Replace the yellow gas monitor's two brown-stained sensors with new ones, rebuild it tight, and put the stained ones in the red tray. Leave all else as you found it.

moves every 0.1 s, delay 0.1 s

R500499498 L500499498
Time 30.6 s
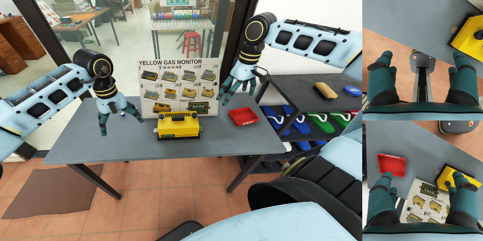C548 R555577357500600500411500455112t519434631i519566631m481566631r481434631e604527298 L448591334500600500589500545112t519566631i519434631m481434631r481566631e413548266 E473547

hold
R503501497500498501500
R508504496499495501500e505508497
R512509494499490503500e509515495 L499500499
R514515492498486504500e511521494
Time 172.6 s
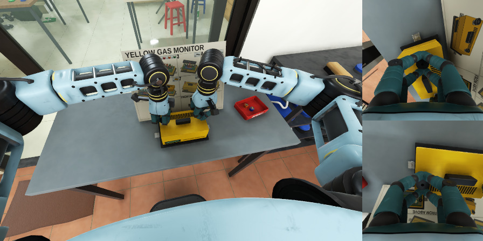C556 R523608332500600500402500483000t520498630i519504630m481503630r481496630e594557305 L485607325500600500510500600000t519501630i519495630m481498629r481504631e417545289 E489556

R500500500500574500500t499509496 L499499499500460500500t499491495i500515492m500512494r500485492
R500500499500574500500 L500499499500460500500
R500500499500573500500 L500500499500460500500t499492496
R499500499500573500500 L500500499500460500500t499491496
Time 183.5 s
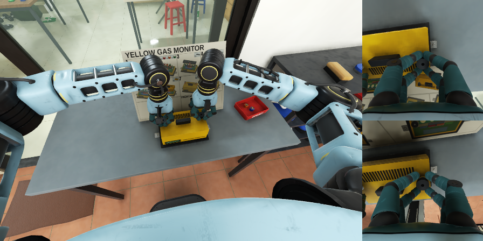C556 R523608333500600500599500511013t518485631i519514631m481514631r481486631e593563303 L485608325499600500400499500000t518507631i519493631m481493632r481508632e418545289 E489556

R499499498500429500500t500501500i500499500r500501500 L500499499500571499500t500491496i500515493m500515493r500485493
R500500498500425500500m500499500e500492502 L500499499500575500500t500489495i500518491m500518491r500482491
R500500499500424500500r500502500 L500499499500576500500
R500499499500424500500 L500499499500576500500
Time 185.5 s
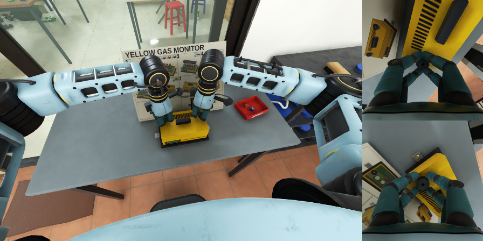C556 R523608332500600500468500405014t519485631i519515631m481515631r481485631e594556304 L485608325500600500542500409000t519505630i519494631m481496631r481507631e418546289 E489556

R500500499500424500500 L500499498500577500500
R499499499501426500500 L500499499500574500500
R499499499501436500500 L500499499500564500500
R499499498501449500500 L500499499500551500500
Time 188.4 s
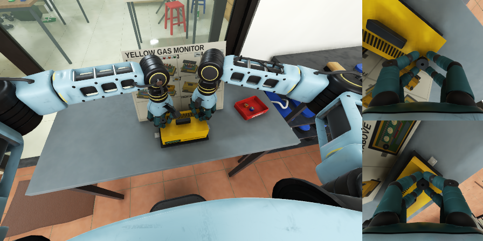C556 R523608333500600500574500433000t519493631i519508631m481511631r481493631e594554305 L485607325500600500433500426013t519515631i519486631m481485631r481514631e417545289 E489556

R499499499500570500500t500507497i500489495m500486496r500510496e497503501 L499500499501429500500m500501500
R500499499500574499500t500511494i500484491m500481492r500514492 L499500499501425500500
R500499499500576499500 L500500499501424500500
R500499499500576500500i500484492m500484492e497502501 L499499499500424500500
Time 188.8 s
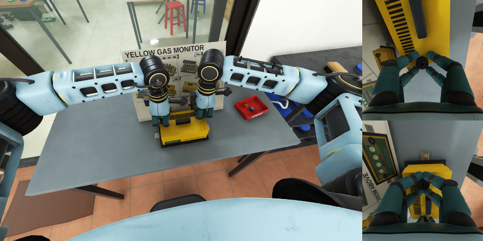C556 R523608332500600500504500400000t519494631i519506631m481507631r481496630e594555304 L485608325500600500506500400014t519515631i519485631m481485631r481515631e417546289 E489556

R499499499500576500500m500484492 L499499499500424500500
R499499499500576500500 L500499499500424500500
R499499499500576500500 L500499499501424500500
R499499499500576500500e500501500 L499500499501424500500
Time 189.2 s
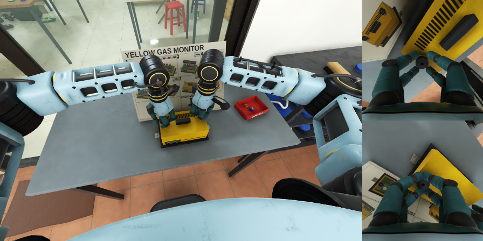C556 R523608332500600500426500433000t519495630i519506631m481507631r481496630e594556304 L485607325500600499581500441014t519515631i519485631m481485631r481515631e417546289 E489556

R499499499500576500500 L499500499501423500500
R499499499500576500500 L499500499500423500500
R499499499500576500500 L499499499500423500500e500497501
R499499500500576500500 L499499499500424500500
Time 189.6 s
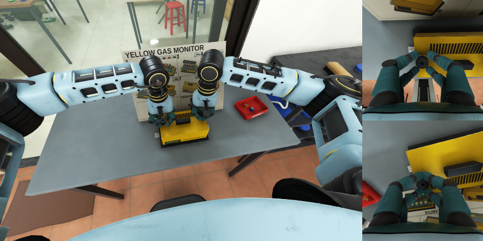C556 R523608332500600500401500515000t519494631i519505631m481507631r481496630e594557304 L485608325500600500597500526014t519515631i519485631m481485631r481515631e417546289 E489556

R499499500500576500500 L499499499500424500500
R499499500500576500500 L500500499500424500500
R499499500501576500500e499503500 L500500499500424500500
R499499500501576500500 L500500499500424500500
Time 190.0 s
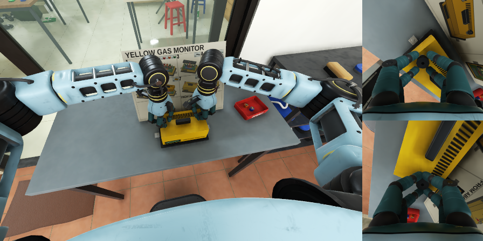C556 R523608333500600500448500586000t519494631i519505630m481507631r481496630e593559304 L485607325500600500542500591014t519515631i519485631m481485631r481515631e417545289 E489556

R499499499501577500500 L499500499500424500500
R499499499500577500500 L499499499500424500500
R500499499500576500500 L499499499500423500500
R500499500500576500500e498504500 L499499499500423500500
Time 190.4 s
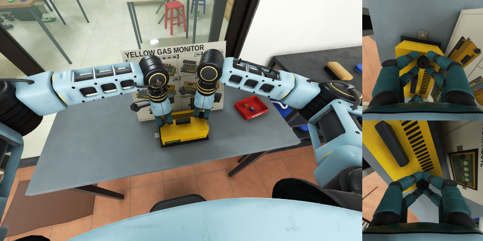C556 R523608332500600500534500594000t519494631i519505630m481507631r481496630e593561304 L485607325500600500456500590014t519515631i519485631m481485631r481515631e417546289 E489556

R499499499501576500500 L499500499500424500500
R499499499501574500500 L500500499500426500500
R499499499501564500500 L500500499500436500500
R499499500500551500500 L500499499500449500500
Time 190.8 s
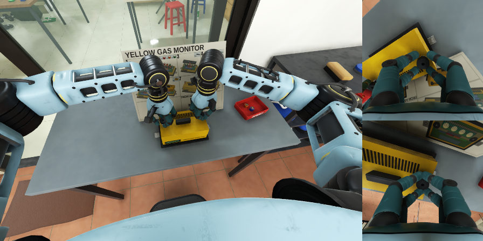C556 R523608332500600500594500535000t519494631i519505631m481507631r481496630e593562304 L485607325500600500403500524014t519515631i519485631m481485631r481515631e417546289 E489556

R499499500500535500500 L499499499500465500500e500497501
R499498500500522500500 L499499499500478500500
R500499499500512500500 L499500499500488500500
hold
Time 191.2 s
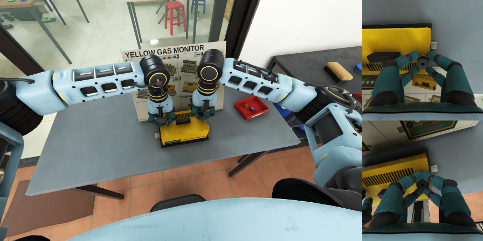C556 R523608333500600500600500495000t519494631i519505631m481507631r481496630e593564304 L485607325500600500401500484014t519515631i519485631m481485631r481515631e417545289 E489556

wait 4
Rt500507497i500490495m500489495r500509496
hold
hold
R499499500501499500500t500503499i500496498m500495498r500504498 L500500500500501500500t500495500i500505500m500505500r500495500
R499499500501497500500t500499500i500501500m500501500r500498500 L500500500500503500500
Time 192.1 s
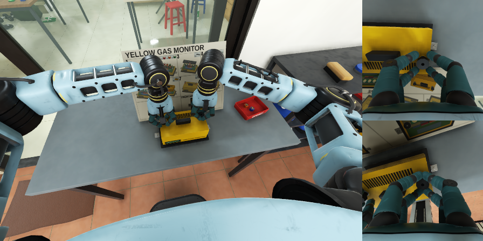C556 R523608332500600500600500493000t519494631i519505631m481507631r481495630e593564303 L485607325500600500402500481014t519515631i519485631m481485631r481515631e418545289 E489556

R499499500500494500500t500491500i500509500m500508500r500490500 L500500499500506500500t500495500i500505500r500495500
R500499499500490500500r500490501 L499500499500510500500t500495500i500505500m500505500r500495500
R500499499500482500500r500490501e501495501 L499500499500518499500t500495500i500505500m500505500r500494500
R500499499500471500500i500504500r500492501 L499500499500529499500t500495500i500505500
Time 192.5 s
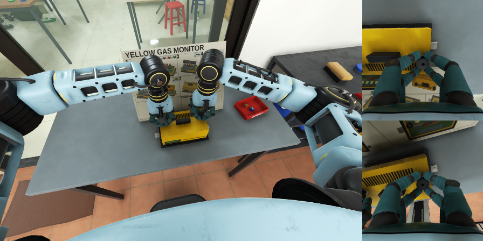C556 R523608333500600500600500498007t519488631i519511631m481512631r481490630e593564303 L485608325499600500401499487003t519510631i519490631m481490631r481511631e418545290 E489556

R499499499500454500500r500497500 L500499498500546500500t500499499i500502499m500501499r500498499
R499499499500440500500r500501500 L500499499501561500500t500495498i500508496m500508497r500492496
R500500498500430500500r500502500 L500499499500571500500t500491496i500515493m500514494r500485493
R500499498500426500500 L500499499500575500500t500489495i500518491m500516492r500482491
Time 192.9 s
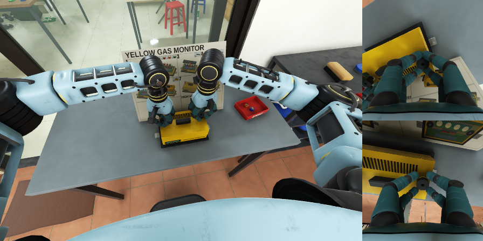C556 R523608333500600500591500542014t519485631i519515631m481515631r481484631e593562304 L485608325500600500405500532000t519506631i519493631m481494630r481508631e417546289 E489556

R500499499500424500500e502493501 L500499499500576500500
R500499499500424500500 L500499499501576500500
R500500499500424500500 L500499499501576500500
R500499499500424500500 L500499499500577500500
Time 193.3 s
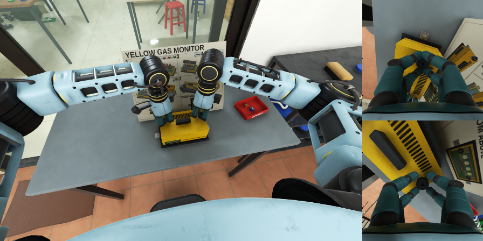C556 R523608332500600500526500596014t519485631i519515631m481515631r481485631e593560304 L485608325500600500463500593000t519505630i519494631m481495630r481507631e417546289 E489556

R500499499500424500500 L500499499500577500500
R500499499500424500500e501494501 L500499499500577500500
R500500499500424500500 L500499499500576500500
R500500499500424500500 L500499499500576500500
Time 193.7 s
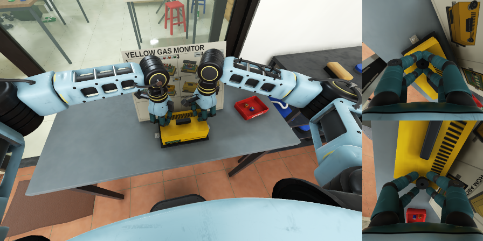C556 R523608332500600500442500582014t519485631i519515631m481515631r481485631e594559304 L485608325500600500549500587000t519505630i519494631m481495630r481506631e417546289 E489556

R500499499500424500500 L500499499500576500500
R500499499500424500500 L500499499500577499500
R499499499500424500500e499494502 L500499499500577499500
R499500499500424500500 L500499499500577499500
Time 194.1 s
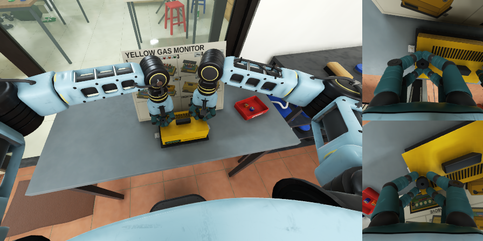C556 R523608332500600500400500508014t519485631i519515631m481515631r481485631e594558304 L485608325500600500598500518000t519505630i519494631m481495630r481506631e418546289 E489556

R500499499500424500500 L500499499501576500500
R500499499500424500500 L500499499501576500500
R500499499501424500500 L500499499500576500500e500497500
R500500499501424500500 L500500499500577500500
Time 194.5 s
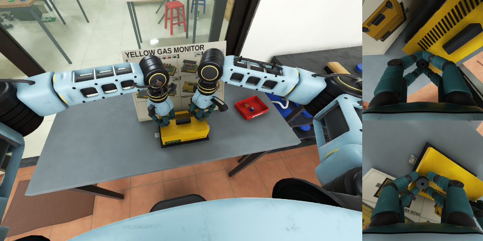C556 R523608332500600500431499428014t519485631i519515631m481515631r481485631e594556304 L485608325500600500576500435000t519505630i519494631m481495630r481506631e417546289 E489556

R500500499501424500500 L500500499500577500500
R500499499500424500500e500495501 L500500499500577500500
R500499499500424500500 L500499499500576500500
R500499499500426500500 L500499499500574500500
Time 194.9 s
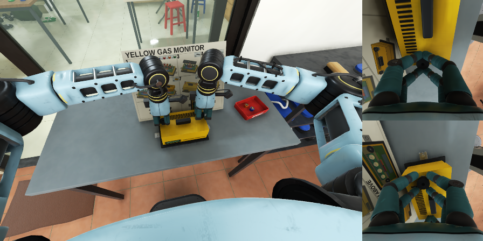C556 R523608333500600500511500401014t519485631i519515631m481515631r481485631e594555305 L485608325500600500498500400000t519505630i519494631m481495630r481506631e417546289 E489556

R500499498501436500500 L500499499500564500500
R500499498501449500500 L500500499500551500500
R500499499501465500500 L500500499500535500500
R500500499500478500500 L500499499500523500500
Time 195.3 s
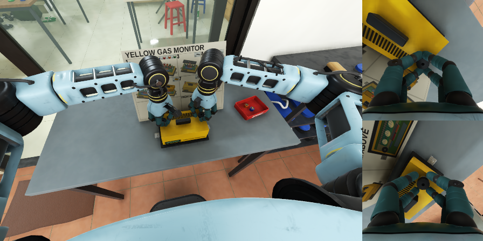C556 R523608332500600500577500437014t519485631i519515631m481515631r481485631e594554305 L485608325500600500429500430000t519505630i519494631m481495630r481506631e417546289 E489556

R500500499500489500500 Lt499492496i500514493m500512494r500485493
R500500499500495500500 Lt499493497i500512494m500510495r500488494
hold
Lt500493497
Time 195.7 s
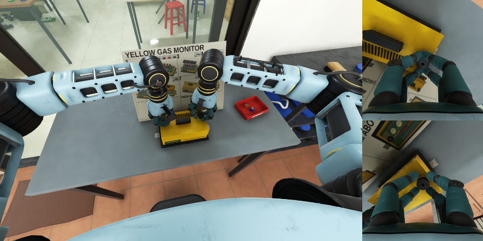C556 R523608332500600500588500453014t519485631i519515631m481515631r481485631e594554305 L485608325500600500416500446000t519505630i519494631m481495630r481507631e417546289 E489556

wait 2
R499499499500501500500t500504500i500496500m500496500r500505500 Lt500495497i500510495m500508496r500489495
R499499499500503500500 L500500499500498500500t500501499i500503498m500501499r500497498
R499499499500506500500t500504500i500496500m500496500r500505500 L500500499500495500500t500507500i500494499m500493500r500505499
R500499499500510500500t500504500i500496500m500495500r500505500 L500500499500490500500t500509501i500491500m500490501r500508500
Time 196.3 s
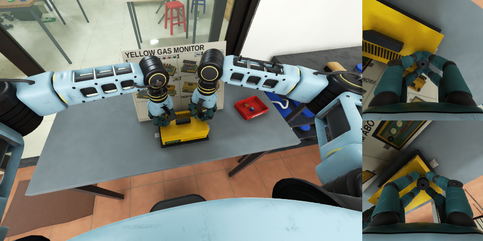C556 R523608333500600500588500453009t519487631i519513631m481513631r481488631e594554305 L485608325500600500416500445000t519506630i519494631m481495630r481507631e417546289 E489556

R500499499500518500500t500504500i500496500m500495500r500505500e499497501 L499499498500481500500
R500499499500529500500t500504500i500496500m500495500r500505500 L499499498500471500500r500506501
R499500499500546500500t500504500i500496500m500494500r500504500 L499499499500454500500r500503500
R500500499500561500500t500504500i500496500 L499500499500439500500r500501500
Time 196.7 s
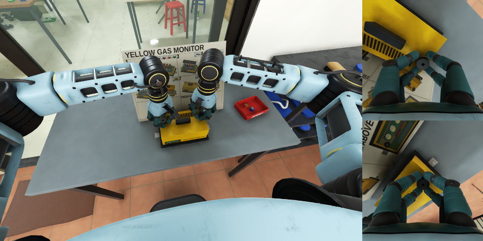C556 R523607333500600500578500437000t519492631i519509631m481509631r481493631e594554305 L485608325500600500428500430013t519514631i519486631m481486631r481514631e417546289 E489556

R500500499500571500500t500504498i500493497m500491496r500508496 L500500499500429500500
R500500499500574500500t500511494i500482490m500480489r500519489 L500500499500425500500
R499500499500575500500t500518489i500473482m500471481r500528481e497503501 L500499499500424500500e501497500
R499499499500576499500t500519489i500472481m500470479r500529480 L499499499500424500500
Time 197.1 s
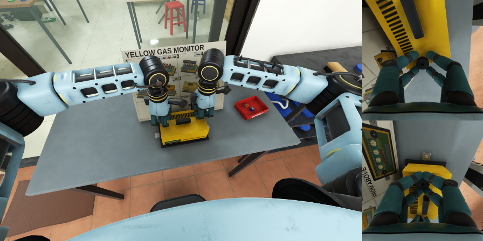C556 R523608332500600500515500401000t519494631i519506631m481507632r481495631e594555305 L485608325500600500495500400014t519515631i519485631m481485631r481515631e417546289 E489556

R499499499500576499500 L499499499500424500500
R499499499500576500500 L499500499500424500500
R499499499500576500500e500501500 L499500499500423500500
R499499499500576500500 L500500499500423500500
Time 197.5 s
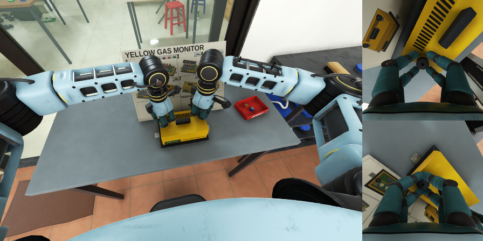C556 R523608332500600500433500425000t519495630i519505630m481506631r481496630e594556305 L485608325500600500574500432014t519515631i519485631m481485631r481515631e417546289 E489556

R499499499500576500500 L499499498500423500500
R499499499500576500500 L499499498500424500500
R499499499500576500500 L499499499500424501500
R499499500500576500500 L500500499500424501500
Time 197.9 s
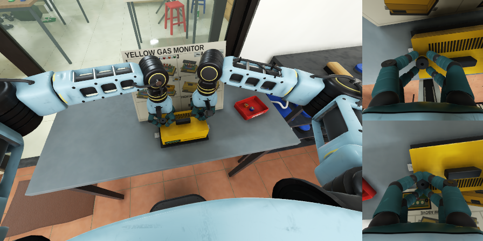C556 R523608332500600500400500504000t519495630i519505630m481506631r481496630e594557305 L485608325501600500599499515014t519515631i519485631m481485631r481515631e417546289 E489556

R499499500500576500500e499503500 L500500499500424500500
R499499500501577500500 L500500499500424500500
R499498499501577500500 L499499499500423500500
R499499499501576500500 L499499499500423500500
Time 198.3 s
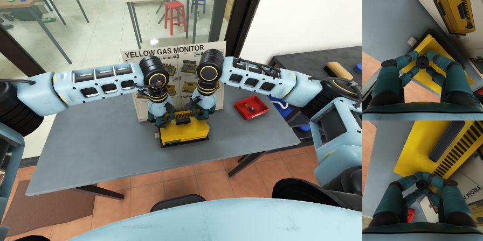C556 R523608332500600500439500579000t519495630i519505630m481506631r481496630e593559304 L485608325500600500552500586014t519515631i519485631m481485631r481515631e417546289 E489556

R500499499500576500500 L499499499500423500500e501497501
R500499498500576500500e499503500 L499499499500424500500
R499498497500576500500i500475483 L499499498500424500500
R498498497501576500500 L499500498500424500500
